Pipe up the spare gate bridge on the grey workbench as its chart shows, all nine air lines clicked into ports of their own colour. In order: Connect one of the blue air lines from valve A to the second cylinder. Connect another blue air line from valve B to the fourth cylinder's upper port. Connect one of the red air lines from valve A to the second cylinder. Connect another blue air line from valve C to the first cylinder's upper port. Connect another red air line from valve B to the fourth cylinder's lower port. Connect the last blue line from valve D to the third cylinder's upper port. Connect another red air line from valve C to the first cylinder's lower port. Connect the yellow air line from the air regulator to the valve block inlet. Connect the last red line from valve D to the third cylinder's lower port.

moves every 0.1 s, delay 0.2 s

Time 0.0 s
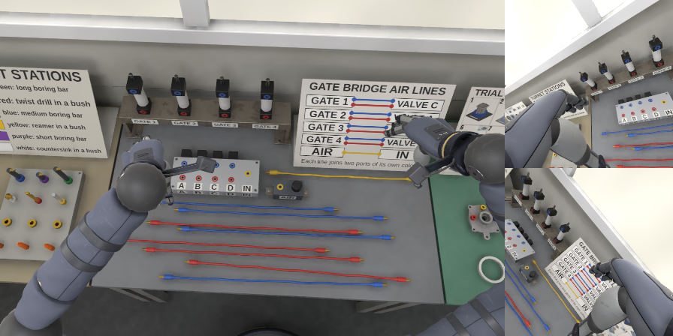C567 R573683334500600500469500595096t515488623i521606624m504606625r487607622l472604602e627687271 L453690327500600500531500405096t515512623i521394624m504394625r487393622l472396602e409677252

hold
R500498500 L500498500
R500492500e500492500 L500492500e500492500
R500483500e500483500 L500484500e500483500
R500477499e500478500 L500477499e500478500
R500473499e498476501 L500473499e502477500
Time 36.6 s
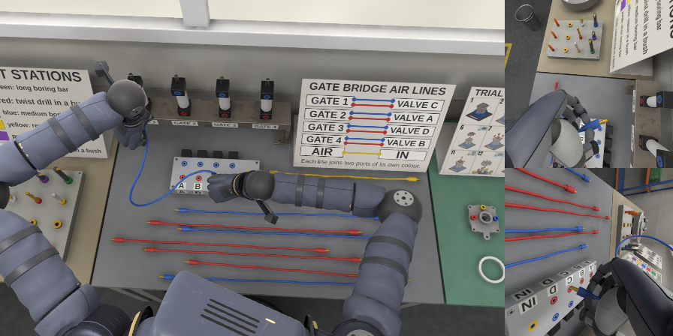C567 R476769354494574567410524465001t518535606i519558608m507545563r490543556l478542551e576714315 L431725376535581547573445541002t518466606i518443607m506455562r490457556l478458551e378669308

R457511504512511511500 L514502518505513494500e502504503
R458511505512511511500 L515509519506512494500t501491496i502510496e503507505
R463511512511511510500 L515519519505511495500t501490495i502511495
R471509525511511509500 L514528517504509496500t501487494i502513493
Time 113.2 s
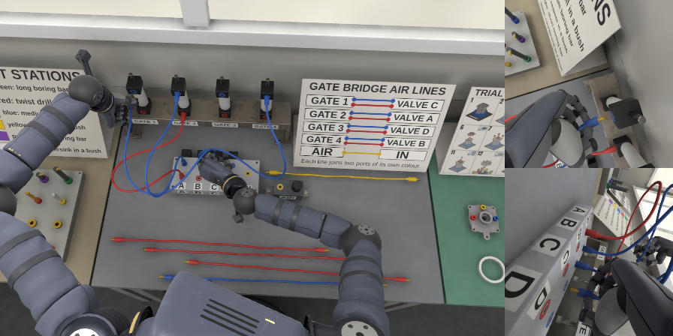C567 R470780380504543590400495507001t517535606i519557608m506545563r490543555l478542550e564745304 L417742400565566538570429503000t517462605i519440607m507455563r490458556l478458551e373684308

hold
hold
hold
hold
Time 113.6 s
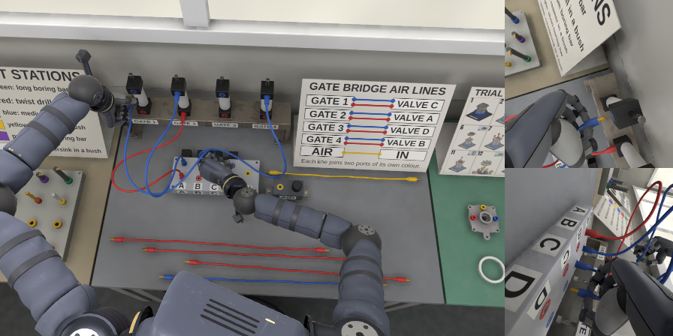C567 R470780380504543590400495507001t517535606i519557608m506545563r490543555l478542550e564745304 L417742400565566538570429503000t517462605i519440607m507455563r490458556l478458551e373684308

hold
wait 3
R499502499500501501500 L500499503498502500500
R498504498501501501500 L501499506496504500500
R499505499 L502499507
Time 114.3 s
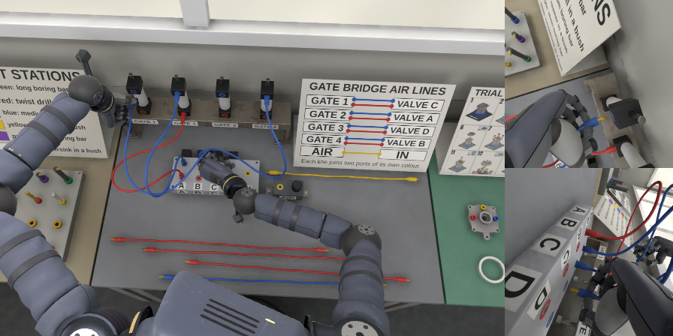C567 R470780380504543590400495507001t517535606i519557608m506545563r490543555l478542550e564745304 L417742400565566538570429503000t517462605i519440607m507455563r490458556l478458551e373684308

R500504500 L501499505
R500504500 L500500504
R500504499 L500500504
R500504500 L501500504
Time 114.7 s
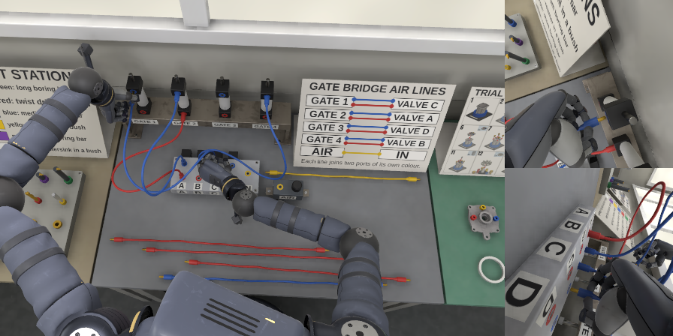C567 R469782379505542591401494508001t517535606i519557608m506545563r490543555l478542550e563747302 L417742402567567533570429503000t517462605i519440607m507455563r490458556l478458551e376684311

R500503500 L501500503
R500503500 L500500503
hold
Rt502512493i502488493
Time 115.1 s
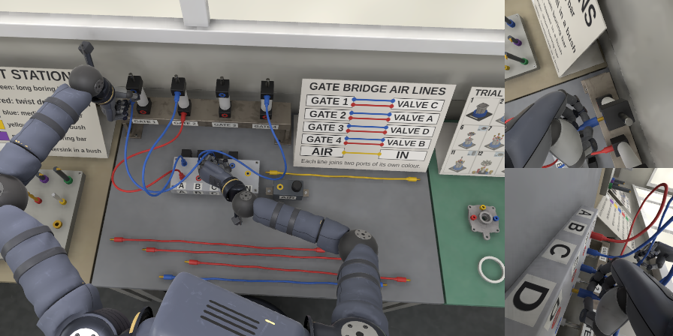C567 R469783379505542591400494508001t517535606i519557608m506545563r490543555l478542550e562748302 L417742404567567533570429503000t517462605i519440607m507455563r490458556l478458551e378684312

Rt502514492i502486492
Rt503517490i503484490
R501506500t503519488i503482488 L499499505502498500500
R502510499t504521487i504481487 L498497509505495500500e500496500
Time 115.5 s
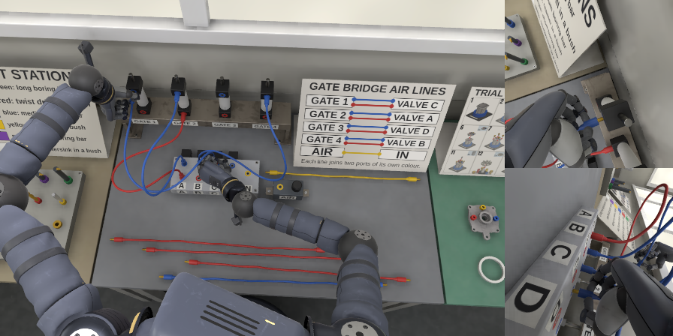C567 R469783379505542591400494508001t516535606i519557608m506545563r490543555l478542550e562748302 L417742404567567533570429503000t517462605i519440607m507455563r490458556l478458551e378684312

R503511499i504481487 L498497511e503496502
R503511499 L500497511
R503512499 L501496511
R503513500 L501496512
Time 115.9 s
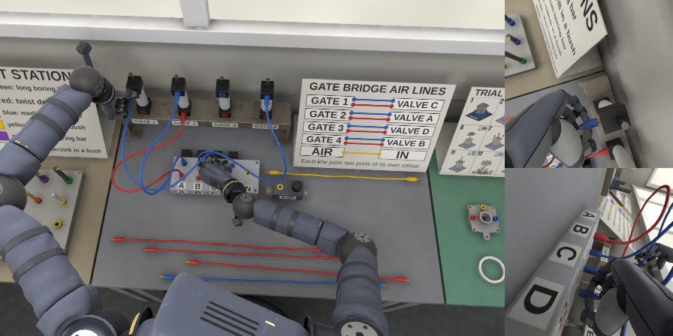C567 R469785379504541591401494508001t516535606i518557608m506545563r490543555l478542550e562749300 L416742405565566538570429503000t516462605i518439607m507455563r490458556l478458551e378684312

R503513501 L502497512
R503513502 L502498512
R504513503 L503499512
R503513503 L503500511
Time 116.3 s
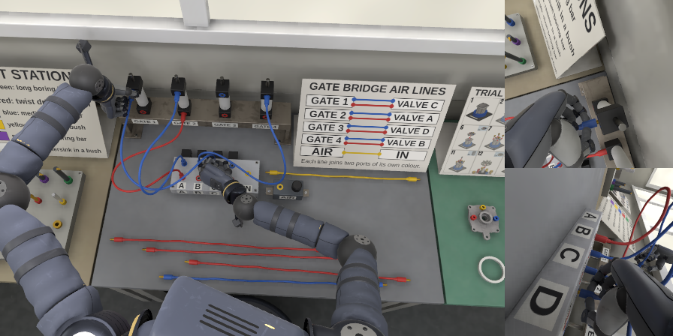C567 R469785378504541591401493507001t515535606i518557608m506545563r490543555l478542550e562750300 L416741406565566539570429504000t514461604i518439607m507455563r490458556l478458551e379684313

L502499510
R501509501 L500498508
R501506501 L500499505
R501503501 L500500501
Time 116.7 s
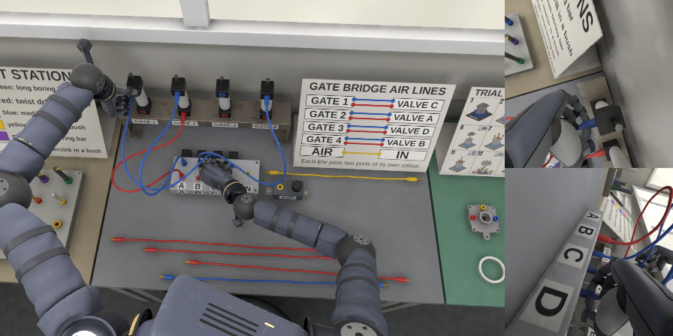C567 R470786379504541591401493507001t515535606i518557608m506545563r490543555l478542550e562751300 L417742407565566539570429504000t514461604i518439607m507455563r490458556l478458551e380684314

R500499501 L500500498
R500497501 L500501496
R500497501
Rt504519489i504482489
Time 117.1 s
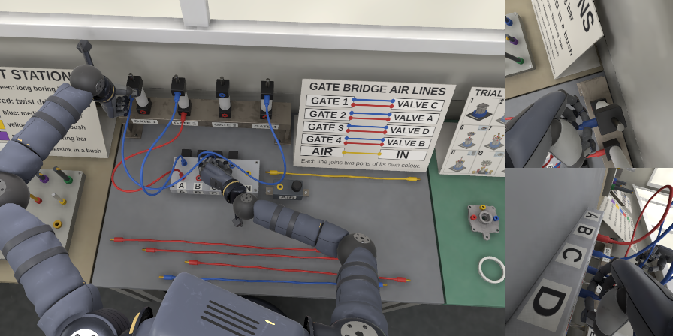C567 R470786379505542591401494508001t516535606i518557608m506545563r490543555l478542550e562750300 L417742407565565539570429503000t516462605i519439607m507455563r490458556l478458551e378684313

Rt504521487i505481487
R500498500i504481487
R500499499 L500499499
hold
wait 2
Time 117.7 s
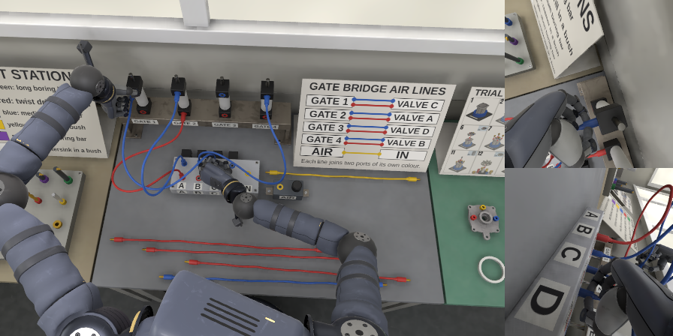C567 R470786379505542591401494508001t517535606i519557608m506545563r490543555l478542550e562750300 L417742407565565539570429503000t516462605i519440607m507455563r490458556l478458551e378684312

L500499499
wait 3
Lt503484490r500499499
Rt503518489i503483489m500500501r500500501l500500501 Lt501492496i501508496
Rt502509495i501492495m500499505r500499502l500499503 Lt500501500i500501500r500501500
Rt501500499i499502499m500501508r500498505l500499505 Lt500502500i500499500r500501500
Rt501497500i499506500m500499509r500498508l501498505 Li500498500
Rt501497500i499506500l501499504
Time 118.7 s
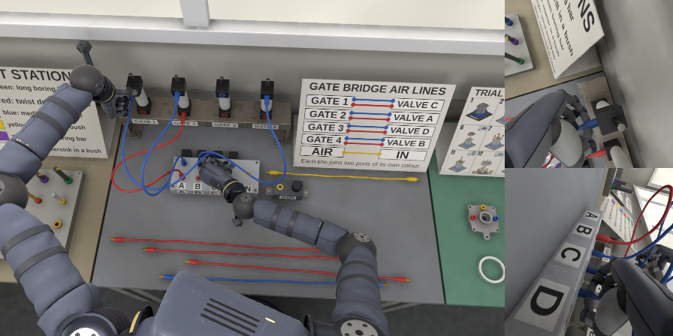C567 R469786379505542591400494508001t517534606i518557608m506544566r490542557l478541552e562750300 L417742407565565539570429503002t516463605i518439608m507455563r490458556l478458551e378684312

R500500500t501497500m500499504r500499505l501499504
Ri500501500r500500502l500499504
Rr500500502l500499505
R500496491t500501500i500499500l500500504 L495495496i500501499
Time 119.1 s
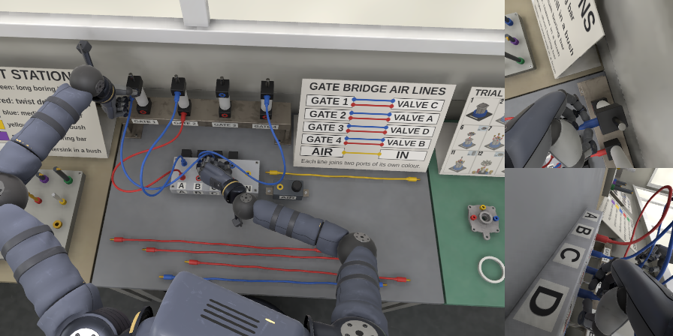C567 R469786379504542591400494508007t518531606i518563608m506543574r490540565l479539558e562750300 L417742406565565539570429503003t516464605i518437607m507455563r490458556l478458551e378684312

R499490476 L486487490
R498488462 L478479484t500502500i500501500m500500501r500500501l500500501
R496488453l500500499 L474473481t501503501m500501505r500502503l500501504
R497490449e509510484 L476473476499499501500t501503501m500502507r500501506l500501503
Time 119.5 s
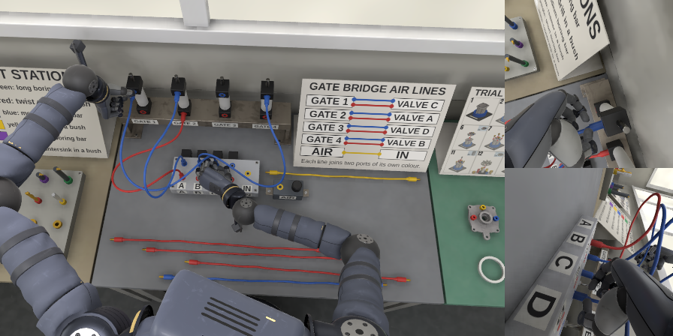C567 R469783372504542591400494508007t518531606i518563608m506543574r490541566l479539562e564750299 L413738404565565539570429503003t516464605i518438607m507455563r490458556l478458551e375683310

R497491449l500500498e507511484 L482476470498497502500t501503501m500502508r500501504l501502505
R500492449499500499500e507510485 L490483465497493503500m500500506l500500503
R502491449498498498500e508507487 L498490462496489505500m500500504r500500502l500500503
R509492458495495496500e515496495 L502496462495487506500l500500502
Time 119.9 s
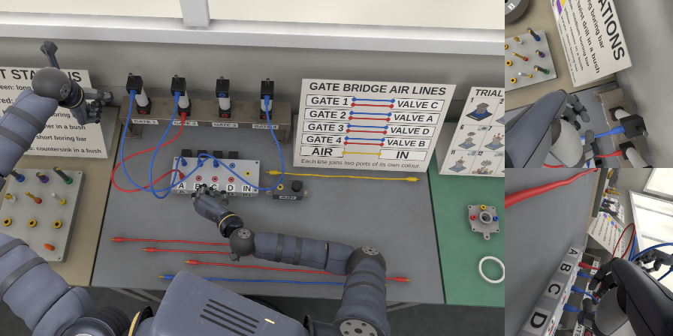C567 R468779350504542591400494508006t518532606i518563608m506543574r490541566l478539561e568754292 L403727392562567541571430507005t517468606i518438607m507457571r490460561l478460556e366679300

R518494472491492492500 L504499464494487506500r500500502
R524495484489490490500 L505500466493487506500r500500502
R525497489489489490500 L504501467493486507500r500500502l501500501
R525497491489488490500 L504501466494486507500r500500502
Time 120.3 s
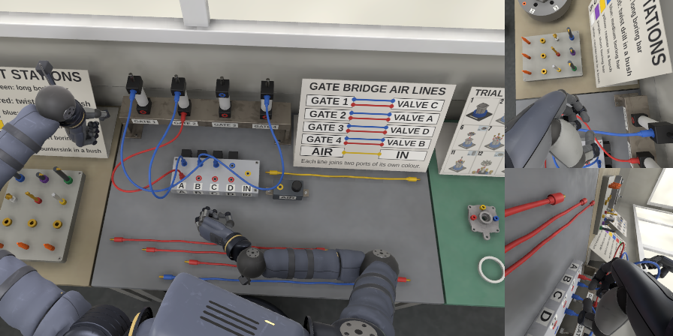C567 R473776333500550586400503499006t518532606i518563608m506543574r490541566l478539560e575753290 L403725376548575546574437525006t517468606i518438607m507457574r490460563l478460558e361677292

R525496491488488489500 L504500466494486506500m500500501
R525496491488489489500 L504500466494486506500r500500501l500501501e501493498
R524497492488489490500 L504500466494486507500e501491498
R525497492488489490500 L504500466493486507500
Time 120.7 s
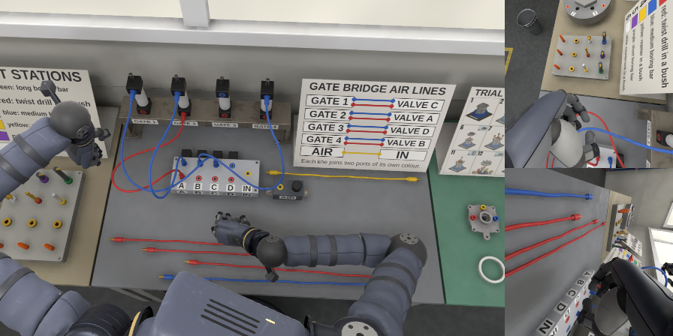C567 R484775328495564577404517480006t518532606i518563608m506543574r490541566l478539560e587738297 L404726361530583547572447546006t517468606i518438607m507457574r490460565l479460559e360676289

R525496492488489490500 L504500466493486506500
R525496491488489490500 L504501466494486506500
R524496491488489490500 L503501466494486506500
R524496492488489489500 L503500466493487507500
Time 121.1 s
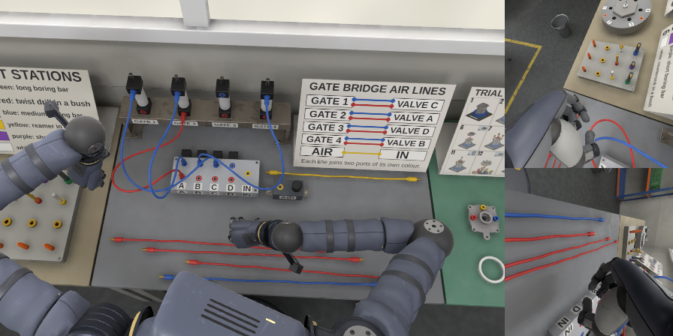C567 R495774324494577564412526460006t518532606i518563608m506543574r490541566l478539560e595721300 L405726346512589544564459564006t517468606i518438607m507457574r490460566l479461560e360673288

R524497492488489489500 L504500466493487507500
R525497492488489490500 L504504467494486506500
R525496492489489490500 L503509468494486506500e503496503
R524496492489489489500 L503519472493487506500
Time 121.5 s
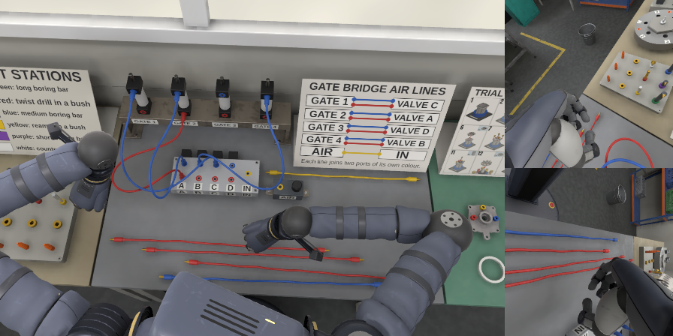C567 R505773318497587549425530441006t518532606i518563608m506543574r490541566l478539560e599707302 L406726331495593537553471579006t517468606i518438607m507457574r490460566l479461560e361672289

R524496492488489489500 L503530477494488505500
R523497493488489490500 L502539482495489505500
R523499494488489490500 L501542486496490504500
R520502495489490490500e494493507 L501543488496491503500
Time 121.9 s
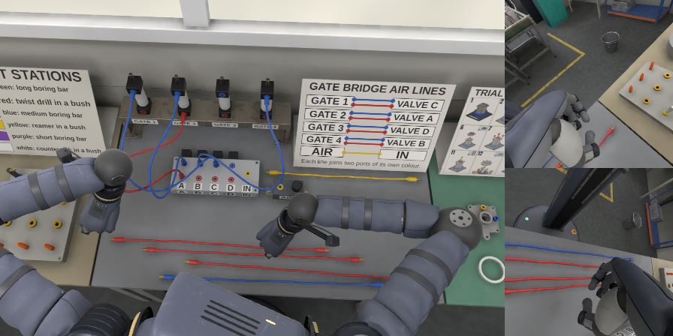C567 R517772313504594534442530424006t518532606i518563608m506543574r490541566l478539560e601701301 L407736319480594527539482590006t517468606i518438607m507457574r490460566l479461560e362673292

R517505497490491490500 L501543488496492503500
R514509500491491491500 L501543488497492504500e508514515
R512513501491491491500 L501543489497492504500e510516516
R512514502491491491500 L502542489497492503500e510518515
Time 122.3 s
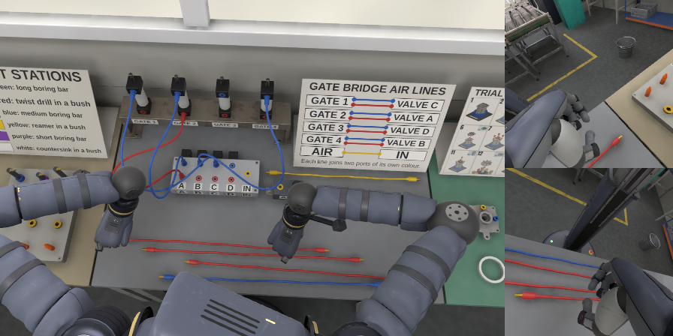C567 R525774311514597520458524412006t518532606i518563608m506543574r490541566l478539560e599699304 L407756313471594518527490596006t517468606i518438607m507457574r490460566l479461560e365680298

R512514502491491492500 L502542488497492503500e510522514
R511514501491491492500 L501543489497492503500e508530511
R511515501492491492500e490505508 L501543491497492503500e508533509
R511515501492491491500 L502536503497493503500
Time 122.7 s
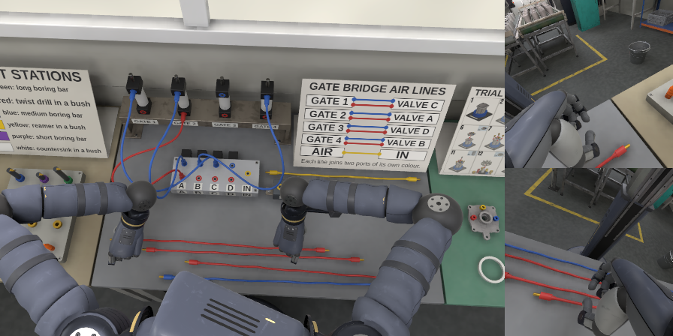C567 R531780311524597509474516405006t518532606i518563608m506543574r490541566l478539560e593701308 L407774308464593510516496599006t517468606i518438607m507457574r490460566l479461560e370688305

R511514502491491491500 L502525518498495502500
R511514502492492492500 L503513527499497500500
R510512501493493493500 L502503528
R506508500495495495500 L501498519
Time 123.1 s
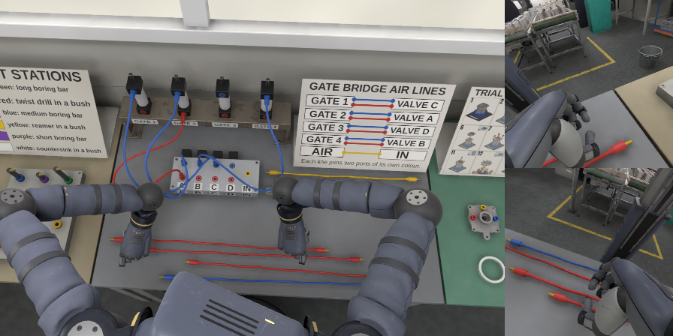C567 R536786311535594501488505401006t518532606i518563608m506543574r490541566l478539560e585705313 L408788311459591502506500600006t517468606i518438607m507457574r490460566l479461560e375699310

R503503499
L500499501
hold
L501500500
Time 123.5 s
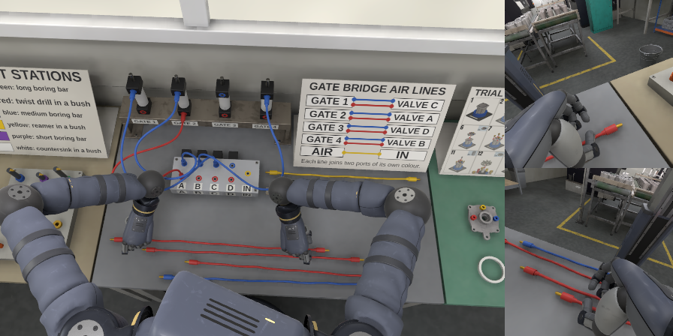C567 R539789311540591498494500400006t518532606i518563608m506543574r490541566l478539560e581708315 L408788318460592502506500600006t517468606i518438607m507457574r490460566l479461560e378699313

hold
hold
hold
hold
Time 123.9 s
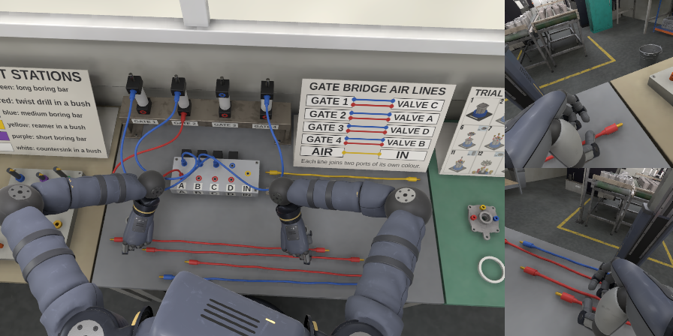C567 R539789311540591498494500400006t518532606i518563608m506543574r490541566l478539560e581708315 L408788318460592502506500600006t517468606i518438607m507457574r490460566l479461560e378699313

R506504500t500497500i500502500 L497502500t500503500i499497500
R513509500500499500500 L495504501500499501500
R518511500 L494504501
R518512501500499500500 L494504501500499500500
R512515500 L493505501
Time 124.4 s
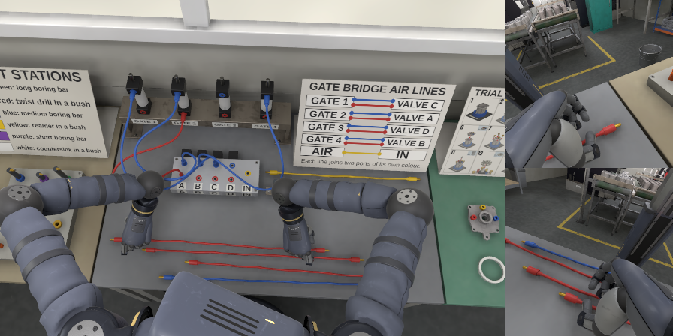C567 R542791311540591498495500400009t518530606i518564608m506543574r490541566l478539560e582709314 L407789318459591502505500600009t517470606i518436607m507457574r490460566l479461560e378700312

R503515501 L493505500500499500500
R500509508500498500500 L492505500500498500500
R500503513500496500500e491498506 L492506501
R500500510 L493506501500499500500
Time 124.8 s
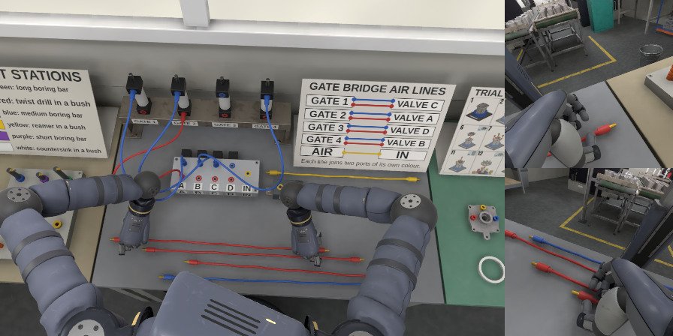C567 R547797312540591498495500400010t518529606i518565608m506543574r490541566l478539560e584711312 L404791318459591501504500600010t517471606i518435607m507457574r490460566l479461560e376701312

L493506501500499500500
R500500496 L496510500
R500502492 L499514500
R500504494 L500513500e502511500
